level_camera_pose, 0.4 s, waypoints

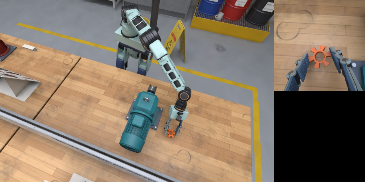R 221 954 275, -16 85 -51, -99 -14 7, 56. Base. Camera 1018, 0 86 52, 100 0 0
R555738319484585449401486507056 B500500500

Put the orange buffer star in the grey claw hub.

R556735334473583450413457475045
